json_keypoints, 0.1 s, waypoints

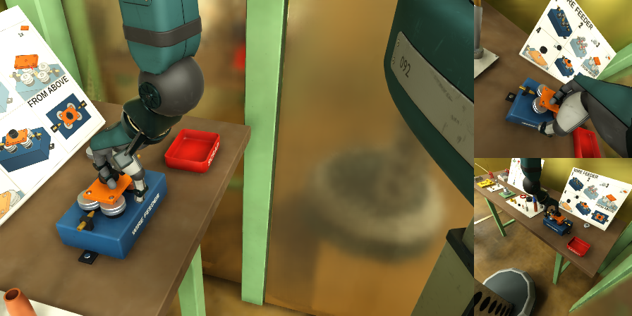R 409 -290 102, 0 0 -100, 75 -66 0, 28, tips 15 14 124, 17 72 125, 6 43 74. Base. Camera 294 201 523, -10 -79 -61, -99 13 0
{"arm": {"points": [409.5, -289.3, 222.2, 391.2, -273.5, 102.2, 427.5, -305.6, 102.2], "thumb": [14.7, 14.2, 124.3], "index": [17.2, 71.8, 125.2], "middle": [6.2, 43.4, 74.3]}, "base": [0.0, 0.0, 0.000]}

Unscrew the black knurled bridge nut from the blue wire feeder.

{"arm": {"points": [397.0, -307.8, 222.2, 378.0, -290.4, 102.1, 415.7, -325.8, 102.2], "thumb": [14.7, 14.1, 124.3], "index": [13.2, 79.0, 124.8], "middle": [6.1, 43.7, 74.9]}, "base": [0.1, 0.0, -0.001]}
